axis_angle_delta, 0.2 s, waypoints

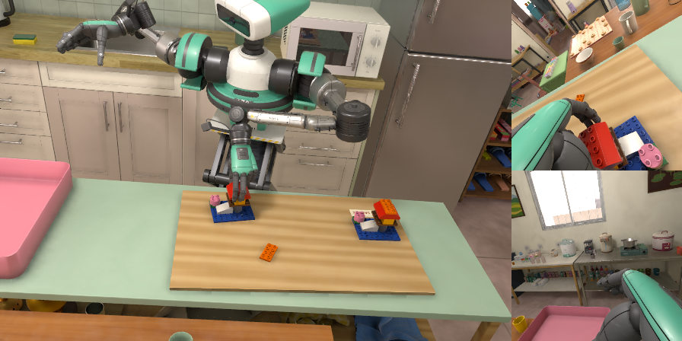R 388 -426 1225, 77 -11 -63, 6 -97 24, 96, tips 15 -12 123, 21 106 124, 4 106 125, -13 107 122, -28 104 102. L 425 56 898, 1 -4 -100, -90 -44 0, 68, tips 15 -4 124, 24 -88 125, 6 -88 125, -10 -43 57, -22 -42 51. Base. Camera 1468 273 1677, -83 -13 -55, -21 97 10

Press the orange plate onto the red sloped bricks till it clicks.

right position: 0.0 0.0 0.0
left position: 0.0 0.0 0.0; rotation: -0.96 0.18 -0.23 0.5; gripper: 7.6; thumb: 0.0 0.3 0.0; index: 0.0 -0.3 0.0; middle: 0.0 -0.4 0.0; ring: 0.0 0.0 0.3; little: 0.1 0.1 0.5
base: 0.0 0.0 0.0
